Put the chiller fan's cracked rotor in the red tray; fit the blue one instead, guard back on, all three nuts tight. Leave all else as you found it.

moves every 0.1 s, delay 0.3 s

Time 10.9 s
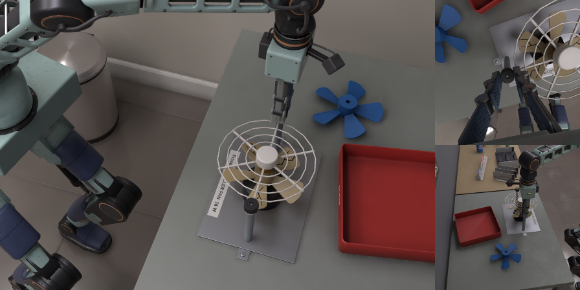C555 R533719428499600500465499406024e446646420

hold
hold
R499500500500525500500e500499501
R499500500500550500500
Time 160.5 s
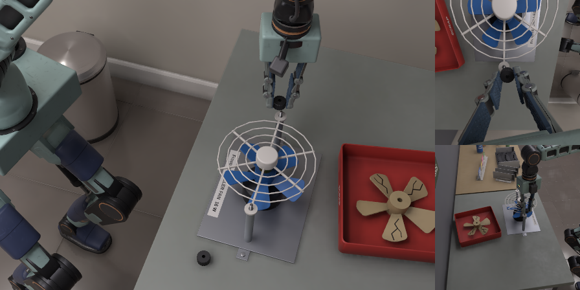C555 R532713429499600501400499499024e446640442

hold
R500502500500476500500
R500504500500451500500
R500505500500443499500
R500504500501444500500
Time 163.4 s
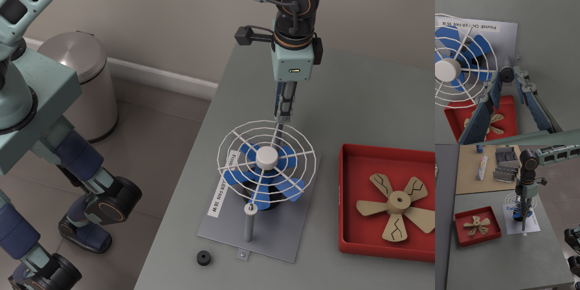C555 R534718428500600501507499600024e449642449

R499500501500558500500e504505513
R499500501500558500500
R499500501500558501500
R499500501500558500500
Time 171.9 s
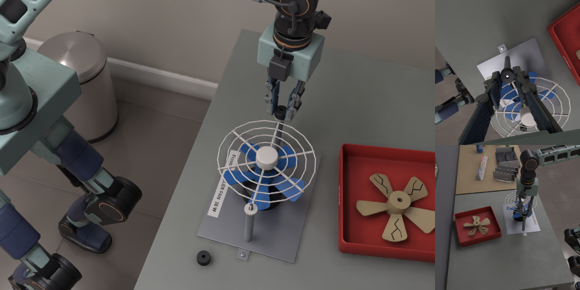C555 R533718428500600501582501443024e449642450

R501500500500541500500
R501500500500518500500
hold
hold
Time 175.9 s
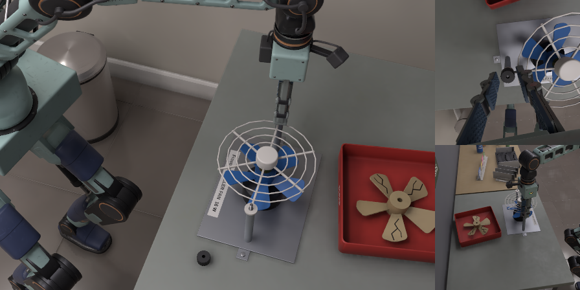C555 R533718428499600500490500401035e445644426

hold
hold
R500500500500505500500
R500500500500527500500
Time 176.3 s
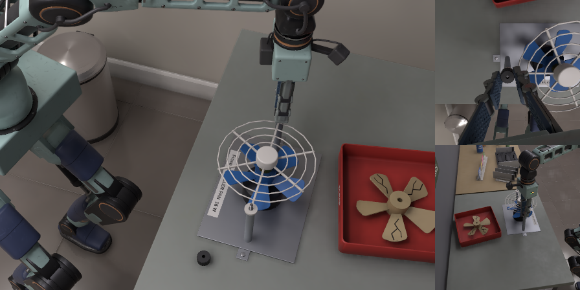C555 R533718428499600501496501400024e445645423

R500500500500548500500
R500500500500555500500
R500500500500557500500
R500500500500557500500
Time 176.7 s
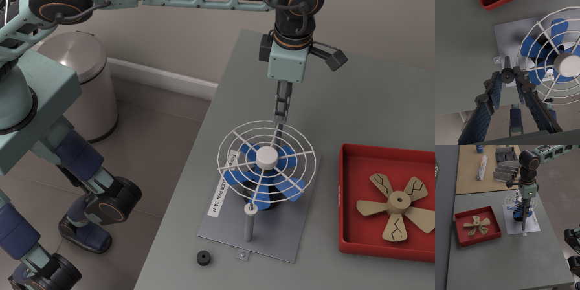C555 R533718428499600501469500405024e445644424

R500500500500558500500
R500500500500558500500
R500500500500558500500
R500500500500558500500
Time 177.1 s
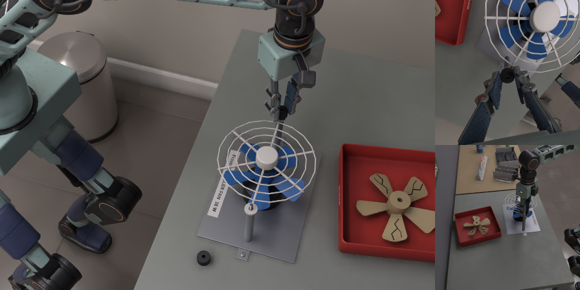C555 R533718428499600501407500462024e446643428

R500500500500558500500
R500500500500558500500
R500500500500557500500
R500500500500558500500
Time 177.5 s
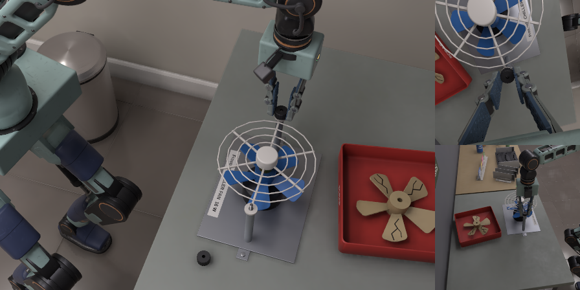C555 R533718428499600501412499548024e446642433

R500500500500558500500
R500500500500557500500
R500500500500557500500
R500500500500557500500
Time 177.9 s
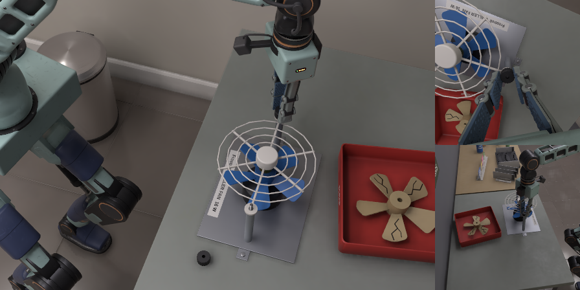C555 R533718428500600501481499598024e446641437

R500500500500557500500
R500500500500558500500
R500501500500559500500
R500501500500558500500
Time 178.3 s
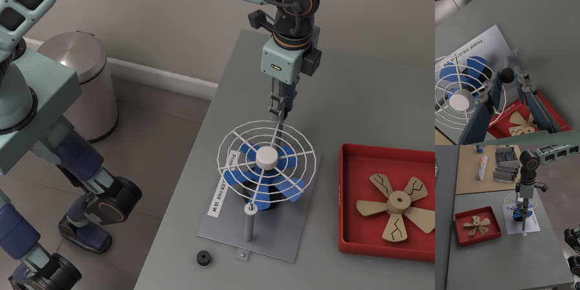C555 R533718428500600500563500578024e447641441

R500501500500558500500
R500501500500557500500
R500501500500559500500
R500501500500559500500
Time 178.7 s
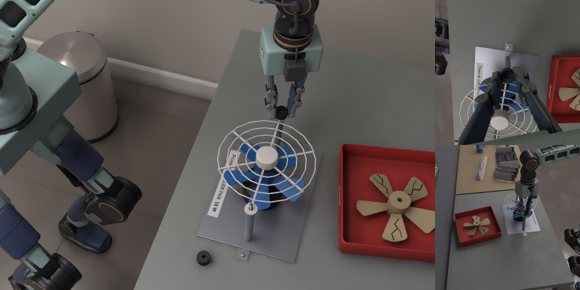C555 R533718428500600500600500501024e448641445

R500501500500557500500
R500501500500557500500
R500501500500552500500
R500501500500531500500
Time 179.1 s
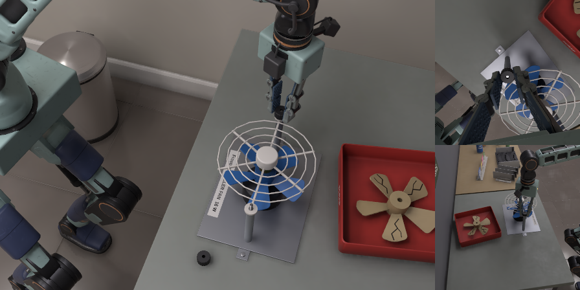C555 R533718428500600500572501431024e449642450

R500501500500511500500
hold
hold
R500500500501499500511
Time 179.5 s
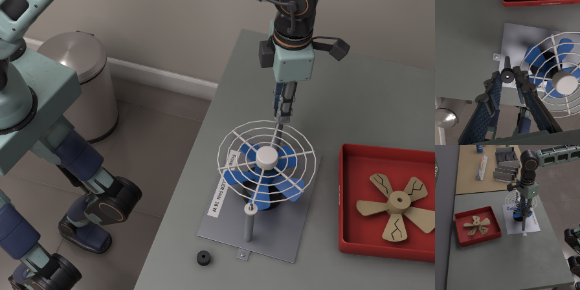C555 R533718428500600500510500400024e449643453

R500500500501495500500
R501499500500476500500
R500499500500455500500
R500499500500445500500
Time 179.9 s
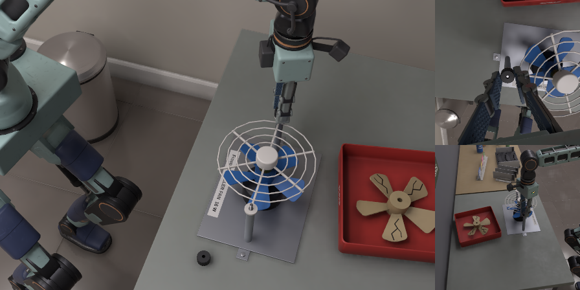C555 R533718428499600501510501400029e450643453

R500500499500443500500
R500500500500444500500
R500500501500444500500
R500500500500443500500
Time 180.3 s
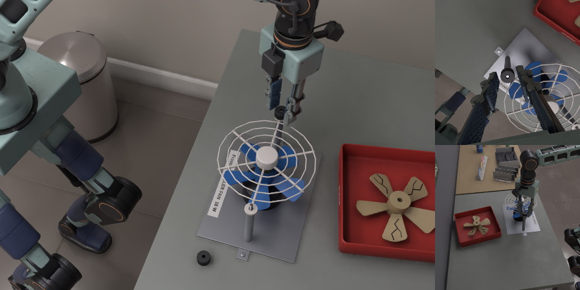C555 R533718428499600500570501428035e449642450

R500500500500443500500
R500500500501443500500
R500500500501444500500
R500500500500444500500
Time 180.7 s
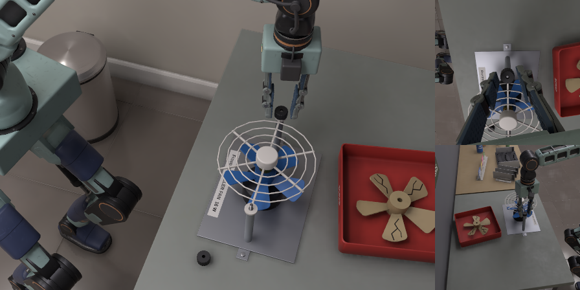C555 R533718428499600500600501506035e448641446

R500500500500444500500
R500500500500443500500
R500500500500444500500
R500500500500444500500
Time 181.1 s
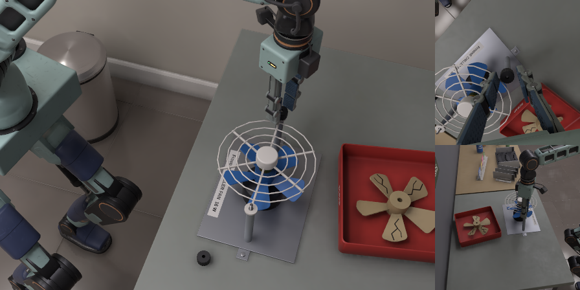C555 R533718428499600501560500580035e447641441

R500500500500444500500
R500500500500443500500
R500500500500444500500
R500500500500444500500
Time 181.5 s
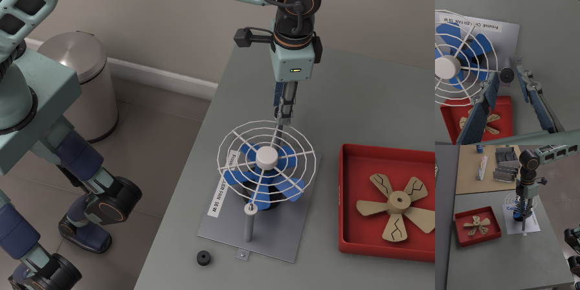C555 R533718428499600501479499598035e446641437

R500500500500444500500
R500500500500443500500
R500500500500443500500
R500501500500443500500
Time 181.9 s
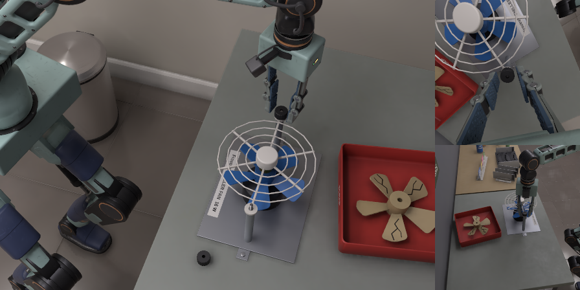C555 R533718428499600501413499548035e446642433

R499501500500444500500
R500501500500443500500
R500501500500447500480
R500501500500467500500
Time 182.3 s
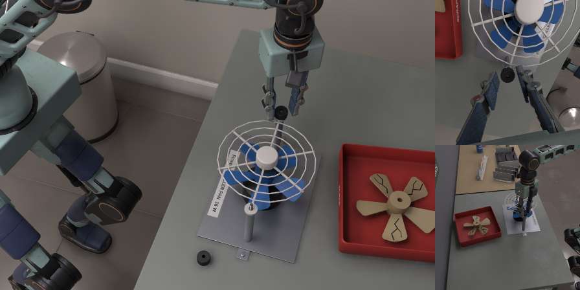C555 R533718428499600501406500465035e446643429

R500500500500489500500
hold
hold
hold
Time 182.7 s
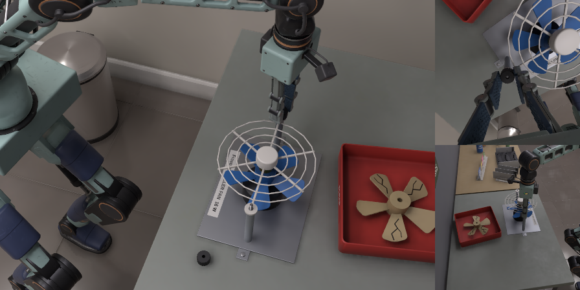C555 R533719428499600500444500417025e445644425

R500500500500504500500
R500500500500524500500
R500500500500545500500
R500500500500555500500
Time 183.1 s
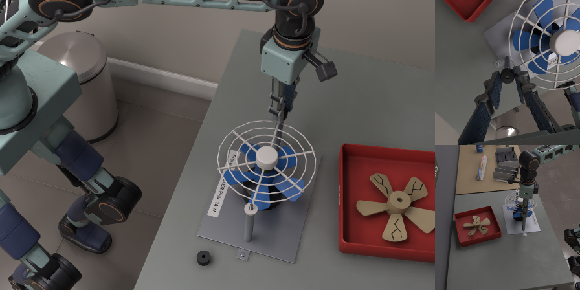C555 R533719428499600500443500418024e445644425

R500500500500557500500
R500500500500558500500
R500500500500557500500
R500500500500557500500
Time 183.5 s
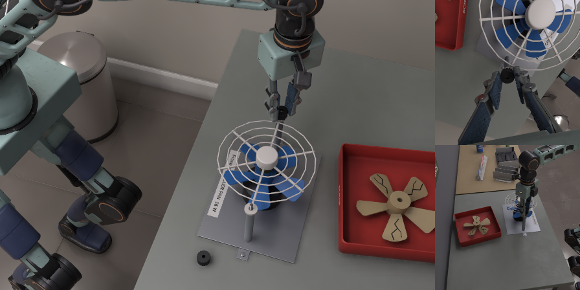C555 R533719428499600501405499470024e446643428

R500500500500557500500
R500500500500557500500
R500500500500557500500
R500500500499557500500
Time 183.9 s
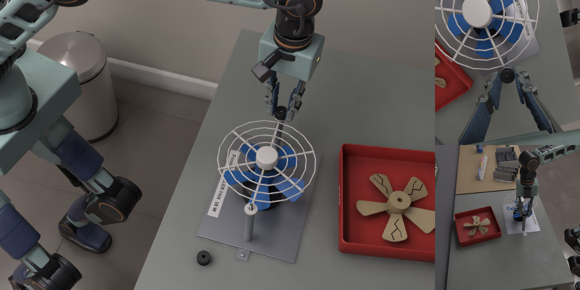C555 R533719428499600501415499553024e446642432

R500500500500557500500
R500500500500556500500
R500500500500557500500
R500500500500556500500
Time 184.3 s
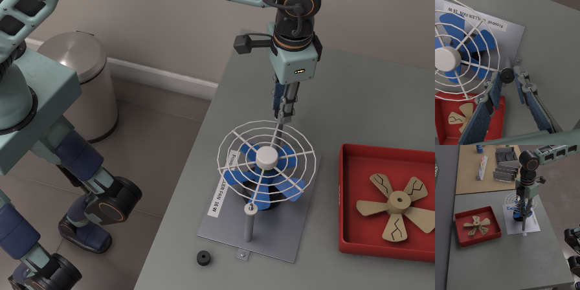C555 R533719428499600501485499599024e446641436

R500499500500557500500
R500499500500556501500
R500499500500556500500
R500499501500557500500
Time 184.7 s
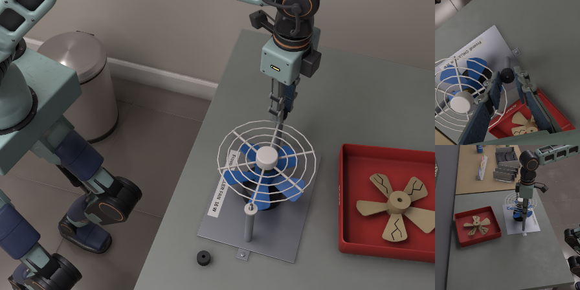C555 R533719428500600501566500575024e447641441

R500499500500557500500
R500499500500557500500
R500499500500557501500
R500499500500557501500
